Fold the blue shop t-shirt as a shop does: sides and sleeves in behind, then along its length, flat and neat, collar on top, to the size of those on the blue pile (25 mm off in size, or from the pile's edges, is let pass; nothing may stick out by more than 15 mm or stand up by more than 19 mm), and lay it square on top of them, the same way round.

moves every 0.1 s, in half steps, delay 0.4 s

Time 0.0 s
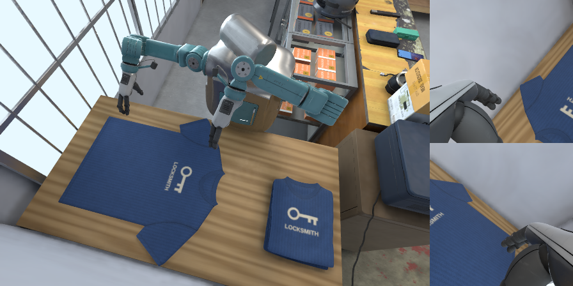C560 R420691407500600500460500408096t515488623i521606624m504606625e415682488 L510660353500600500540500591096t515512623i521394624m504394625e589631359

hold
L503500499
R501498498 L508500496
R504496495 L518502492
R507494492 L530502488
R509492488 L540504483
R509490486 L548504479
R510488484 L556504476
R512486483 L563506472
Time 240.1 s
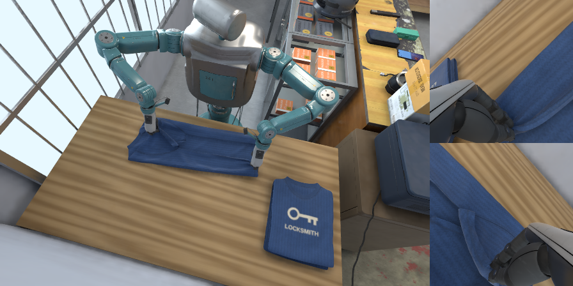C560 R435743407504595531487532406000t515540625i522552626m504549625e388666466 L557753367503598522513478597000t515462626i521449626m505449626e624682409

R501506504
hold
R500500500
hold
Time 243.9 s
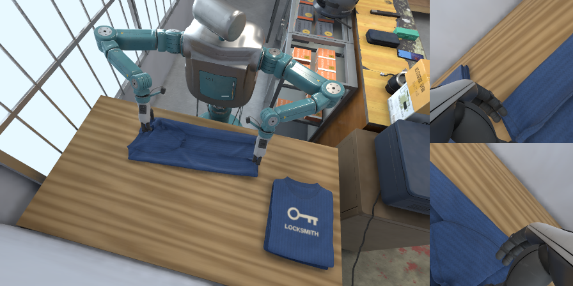C560 R429730406502598518486518403042t515518624i521575625m504576625e384668477 L558740371502599514514485598042t515482625i521425626m504424625e629678414

R445504440491500501500 L506494466
R452508451493500502500 L505494470496500501500
R459506460495500502500 L503494474496500501500
R472506471496500501500 L502498482496500501500
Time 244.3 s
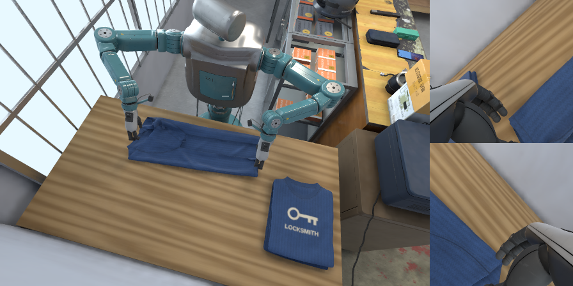C560 R416729392502599512486512402042t515518624i521575625m504576625e385668475 L559737363501600509514491599042t515482625i521425626m504424625e629677413

R483502481 L502498488
R492502493497500501500
R497500497
hold
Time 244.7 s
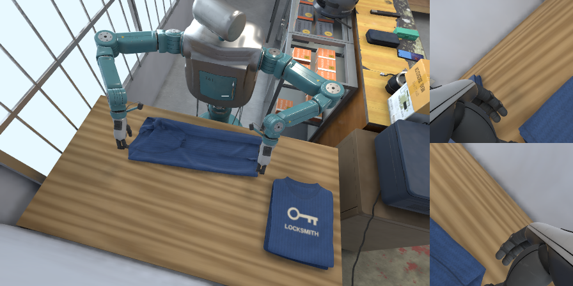C560 R407730381501600508486508401042t515518624i521575625m504576625e386669470 L560736357501600506514494599042t515482625i521425626m504424625e628677413

hold
R503504499t500497500i500504500m500503500 L498506499t500502500i500498500m500498500
R504512495t500495500i500505500m500505500 L497512497t500505500i500495500m500495500
R508522490 L496518494
R509532488498500499500 L492526493498500499500
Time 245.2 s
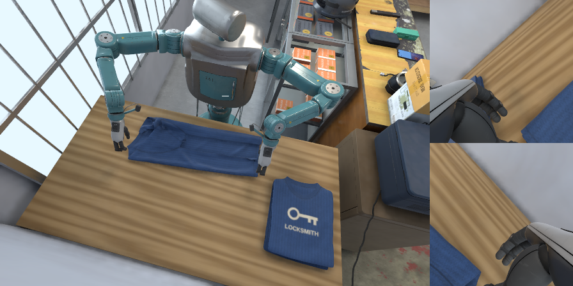C560 R405731379501600507486507401042t515518624i521575625m504576625e386670469 L560735356501600505514495599042t515482625i521425626m504424625e628678413

R512540485497500501500 L490534492
R514544484497500501500e508510477 L492538493497500501500
R514548484497500501500e510508478 L495540492
R511552487496500501500 L495542492
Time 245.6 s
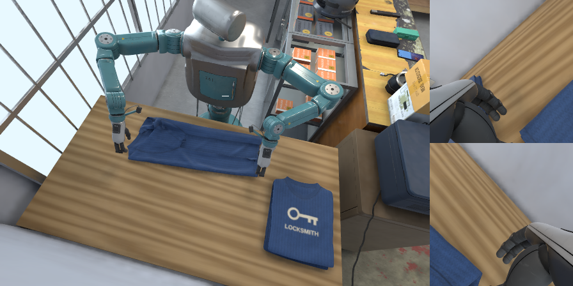C560 R406733378501600507486507401050t515514624i521579625m504580625e387670468 L560738355501600505514495599050t515486625i521421626m504420625e627678412

R508552490 L496542494
R505554491 L496544499
R503546492 L499538497
R501540496 L501532498
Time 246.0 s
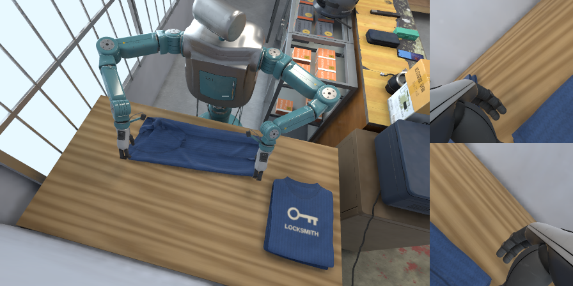C560 R409742375500600505486505401052t515514624i521580625m504581625e389673463 L558745353501600504514496599052t515487625i521420626m504419625e625681410

R501528498500500500500 L500522500
R501520498 L500514500
L500508500
Lt501500500
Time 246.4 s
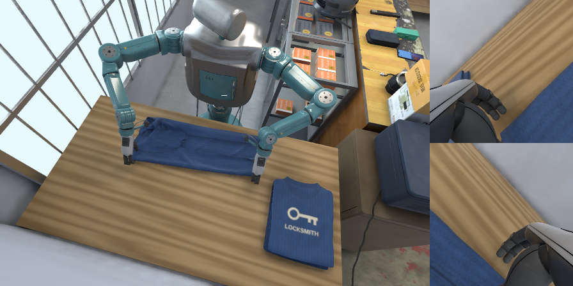C560 R410753373500600504486504401052t515514624i521580625m504581625e390678459 L557754352501600504514496599052t515487625i521420626m504419625e623684408

hold
hold
Rt500502500 Lt502499500i500501500
R501504503t500507500i500495500m500495500 L501504503t501495500i500505500m500505500
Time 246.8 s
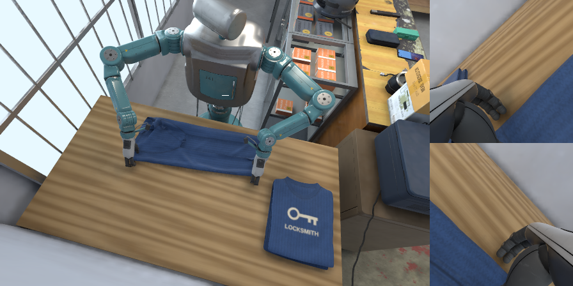C560 R410757373500600504486504401052t515513624i521580625m504581625e391680458 L557757352500600503514496599052t514487625i521420626m504419625e622686408

R502504507t500506500 L502504507
R500504506m500495500 L502504507t501495500i500505500m500505500
R500504506t501505500i500496500m500495500 L502504507t501495500i500506500m500505500
R500504506i500496500m500495500 L502506507t501496500i500505500m500505500
R500504506t501504500i500496500m500495500 L502504507t501496500i500506500m500505500
R500506506t501504500i500496500m500495500 L502504507t501496500i500506500m500505500
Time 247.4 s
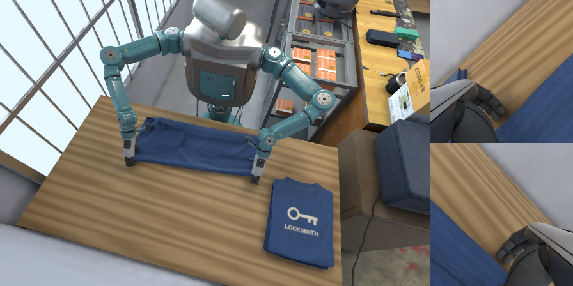C560 R411757373500600504487504401046t514516624i521576625m504577625e391680459 L557757353500600504514496599046t514485624i521423626m504423625e623686408

R500506506t500504500i500496500m500495500 Lt501496500i500506500m500505500
R499504508t501504500i500496500m500495500 L502506507t501496500i500506500m500505500
R501506509t501504500i500496500m500495500 L502506507t501496500i500506500m500505500
R502506507t500504500i500496500m500495500 L502504507t501496500i500506500m500505500
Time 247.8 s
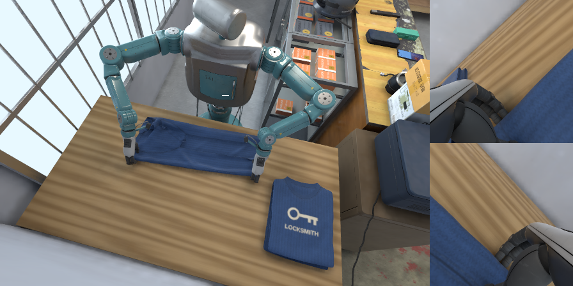C560 R411757374500600504486504401037t515520624i521572625m504571625e390680460 L558757354501600504514496599035t514480624i521430626m504429625e623686409

R502506507t500503500i500496500m500495500 L502506507i500506500m500505500
R500504506t501503500i500496500m500495500 L502506507t501496501i500507500m500505500
R499506508t501503500i500496500m500495500 L502506507i500507500m500505500
R499506508t501503500i500496500m500495500 L502506507t500496500i500508499m500505500
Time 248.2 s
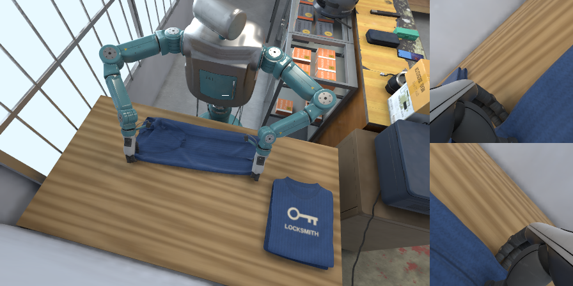C560 R411757376500600504486504401026t515524624i521567625m504565625e389680461 L558757356501600504514496599024t514475624i521437626m504435625e624686409

R501506509t500503501i500496500m500495500 L502506507t500495500i500508499m500506500
R501506509t500502501i500496500m500495500 L502506507t500495500i500508498m500506500
Rt500503501i500496500m500495500 L502506507t501495500m500506499
R500506506t501503500i500495500m500494499 Lt501494500m500507499
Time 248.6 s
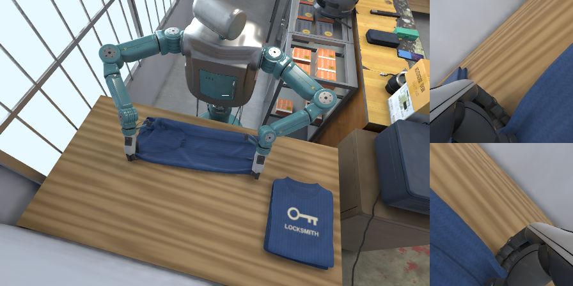C560 R411757377500600504486504401017t515529624i521562625m504559625e389680462 L558757357500600503514497599013t515471624i521444626m504441626e625686410

Rt500504500i500495500m500494499 L502508505t501498500i500502499m500507499
Rt501505500i500494500m500494499 Lt501491498i499506498m500504498
Ri500493499 Lt503475491i498516493m501509495
Rt501500499i500492498m500498498 Lt505461482i496524487m501514492
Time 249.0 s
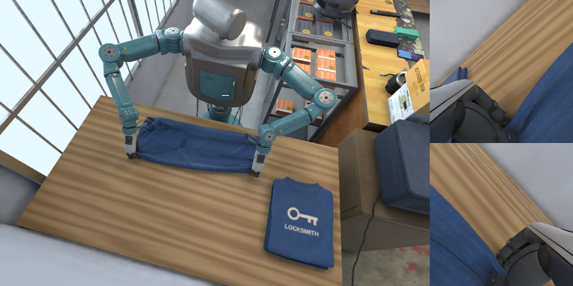C560 R411757378500600503486503401007t515534624i521558625m504554626e388680463 L558757358500600503514497599004t514467625i521449626m504446626e625686410

R499506504t501510497i500491497m501494497 L502506501t506458478i496527484m501515491
R499500504t503526491i498483493m501489495e500492500 L504500501
R498490506t505538482i497475487m501485492 L503490503
R500474506t506541478i499472485m502483490 L502474507
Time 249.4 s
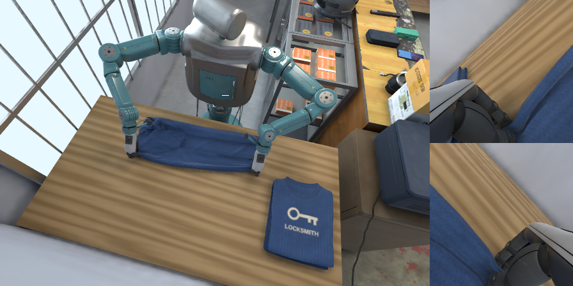C560 R411757378500600503487503401004t514534625i521555627m504551627e388680463 L558757358500600503514497599001t514466625i521451625m504449626e625686410

R499460508t507541478 L501460509i495528484e509478505
R498450510502500501500i498473485 L503450510502500501500
R500448511 L503446510
R500448511503500499500t506541478i497472485m503482490 L503448510
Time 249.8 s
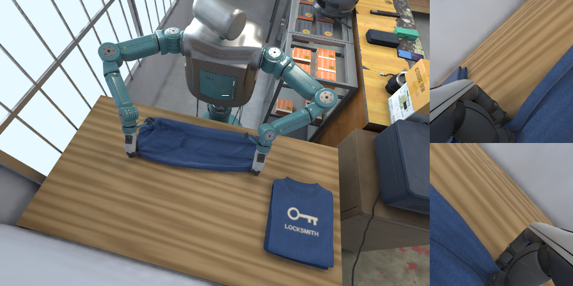C560 R411756379500600504487504401001t513535625i518552626m504551627e388678464 L558756359501600504514496599000t515465625i522451625m506450626e626686411

R499454508 L501456509
R498466506t506542478e499480508 L502466507
R499478504e501482504 L501478504503500499500
R501488503e499496504 L501488503
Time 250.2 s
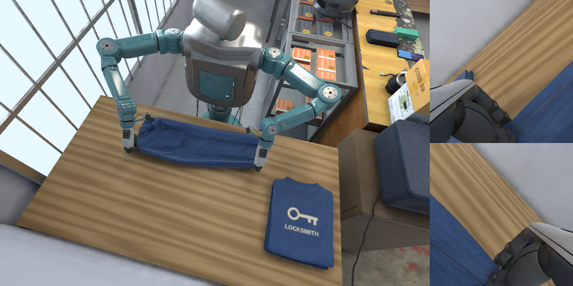C560 R411746381500600504486504401001t514535625i521552626m503551627e387675467 L559746361500600504514496599000t515465625i522450625m506450625e628681413

Re500500500 L500496500
hold
R500498500
hold
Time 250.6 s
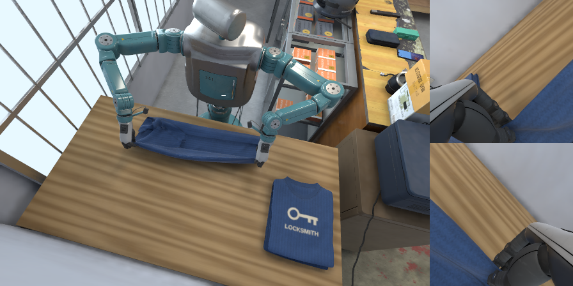C560 R411738382501600505486505401001t514535625i522551626m503551628e386671470 L559738362500600505514495599000t515465625i522450625m506450625e629679414

hold
L501502498
hold
L499500497
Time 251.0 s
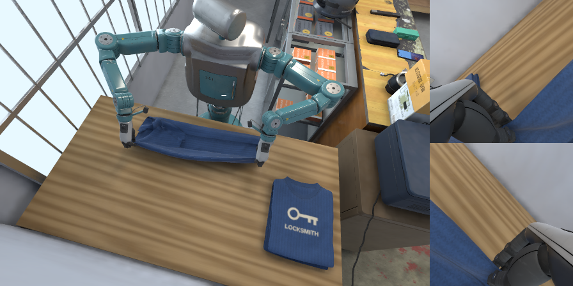C560 R411738383501600505486505401001t514535625i522551626m503551628e386671470 L559738363501600505514495599000t515465625i522450625m506450625e629678414

L498500499
hold
hold
hold
hold
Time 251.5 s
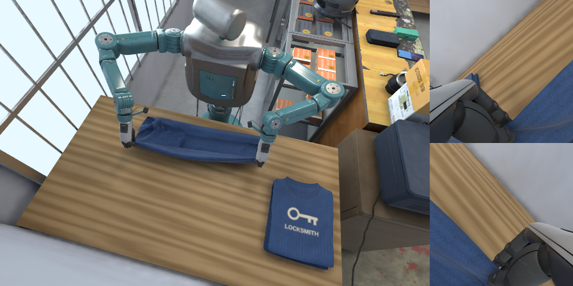C560 R411738383501600505486505401001t514535625i522551626m503551628e386671470 L559738362501600505514495599000t515465625i522450625m506450625e629678414

hold
R501494504 L501494503
R501488509 L504486508
R505476517 L506476513498500499500
R506466525498502499500 L508466518498502499500
R507454534497502501500 L510454525497502501500
R507446539497502501500 L511444529497502501500
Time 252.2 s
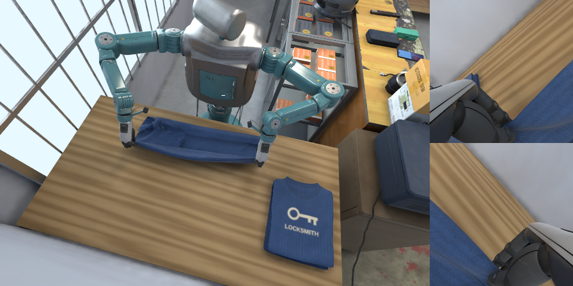C560 R411738383501600505486505401001t514535625i522551626m503551628e386671470 L559738362501600505514495599000t515465625i522450625m506450625e629678414

R510436544498502499500 L512436532498502499500
R512430549498504499500 L515430535498504499500
R512424553497504501500 L516424538497504501500
R512418553 L516418538497504501500
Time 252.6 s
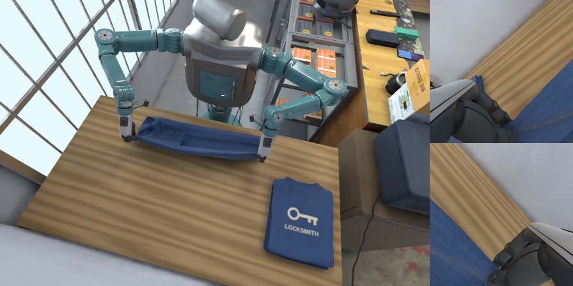C560 R412731388500600504485504401001t514535625i522551626m503551628e384670476 L561731366501600504514496599000t515465625i522450625m506450625e632677417

R512414553498502499500 L514414537498504499500
R514412554498504499500 L514412537498504499500
R515408552497504501500 L516410533496502501500
R514408548496504501500 L514410531496502501500e503472516
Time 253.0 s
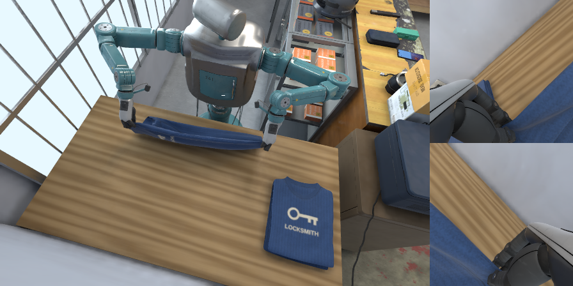C560 R414716398500600502483502401001t514535625i522551626m503551628e383669486 L564716373500600501517499599000t515465625i522450626m506450625e636674423

R515408546496502501500e505478517 L511410528496504501500
R514410543496502501500e506472513 L511412523496504501500
R513414539497504501500 L511416521496504501500
R512420536497504501500 L510422519496502501500
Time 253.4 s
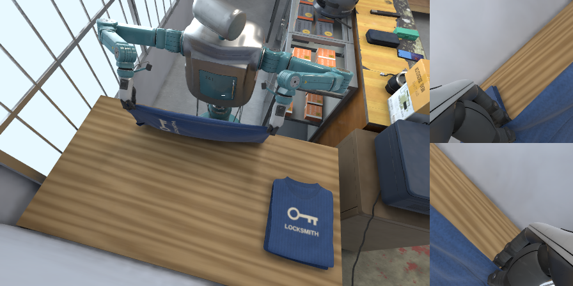C560 R417697410500600499481499402001t514535625i522551626m503551628e382667493 L567697381500600499519501598000t515465625i522450626m506450625e639670428

R512428532497502501500 L509430516497502501500
R509434527497502501500 L508436514497502501500
R509444522497502501500e505480491 L507446511497502501500
R508456520497502501500e502490488 L505456510498502499500
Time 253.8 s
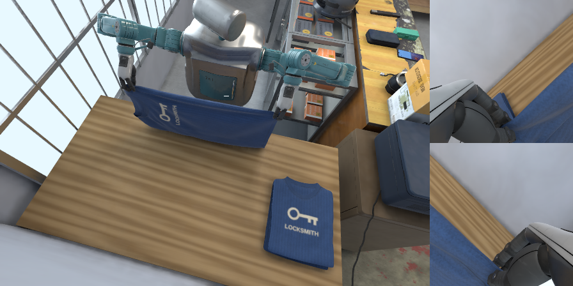C560 R420678419499600495478495403001t514535625i522551626m503551628e383662496 L569678387499600495522505597000t515465625i522450626m506450625e639664430

R504470512 L502470505498502499500
R502480507 L501480503
hold
R502498501498500499500 L502498501
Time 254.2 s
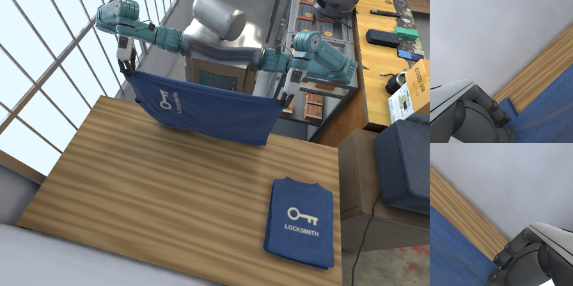C560 R423664425498600493477492403001t514535625i522551626m503551628e385657495 L571664390498600492523508597000t515465625i522450626m506450625e637659429

R500500500 L500500500
hold
hold
hold
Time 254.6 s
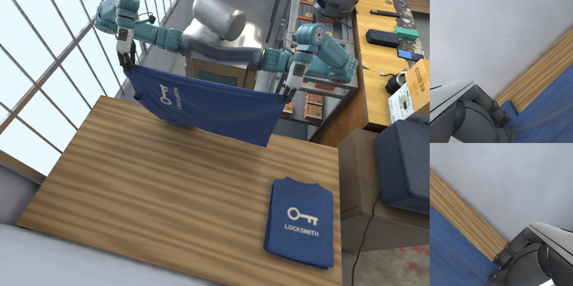C560 R423659427498600492476492403001t514535625i522551626m503551628e385656494 L571659391498600492524509597000t515465625i522450626m506450625e636657428

hold
hold
hold
hold
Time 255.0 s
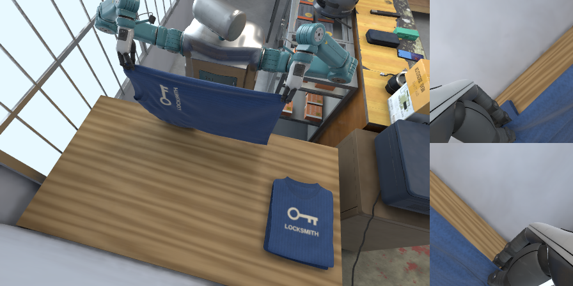C560 R423659427498600491476491403001t514535625i522551626m503551628e385656494 L571659391498600492524509597000t515465625i522450626m506450625e636657428

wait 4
B497498501
B488492504
B476485507
B464477510
B456472512
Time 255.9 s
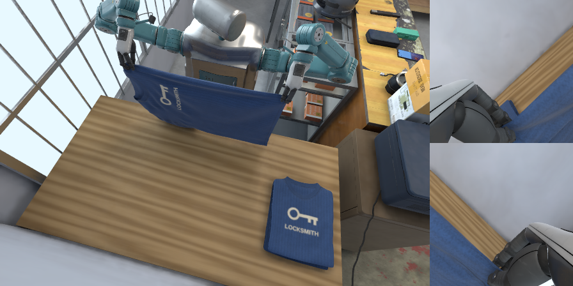C560 R423659427498600491476491403001t514535625i522551626m503551628e385656494 L571660391498600492524509597000t515465625i522450626m506450625e636657428

B452469514
B452470514
B457472513
B465477510
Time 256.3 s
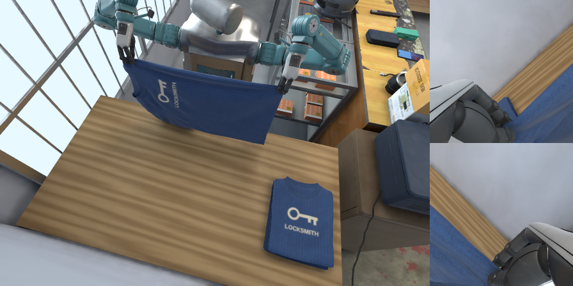C560 R421659438498600492478491403001t514535625i522551626m503551628e382656502 L570660405498600492522508597000t515465625i522450626m506450625e634657441

B476485507
B489493503
hold
hold
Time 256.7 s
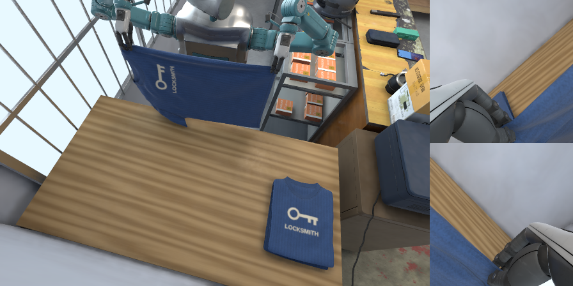C560 R415659457498600491482491402001t514535625i522551626m503551628e374656519 L566659431498600491518509598000t515465625i522450626m506450625e628657469

hold
hold
hold
hold
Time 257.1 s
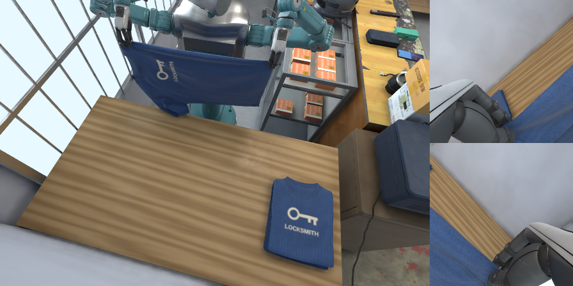C560 R414659461499600491483491402001t514535625i522551626m503551628e371656525 L564660435499600492517509598000t515465625i522450626m506450625e626657478

hold
hold
hold
hold
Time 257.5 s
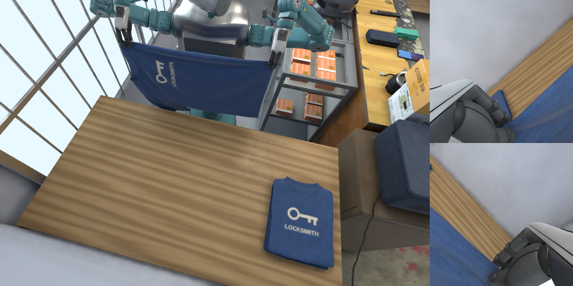C560 R414659461499600491483491402001t514535625i522551626m503551628e371656525 L564659435499600492517509598000t515465625i522450626m506450625e626657478

hold
hold
hold
hold
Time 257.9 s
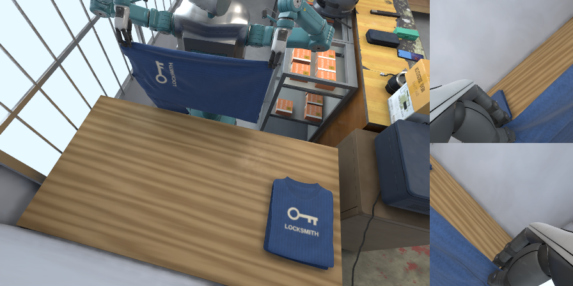C560 R414659461499600491483491402001t514535625i522551626m503551628e371656525 L564659435499600492517509598000t515465625i522450626m506450625e626657478

hold
hold
hold
hold
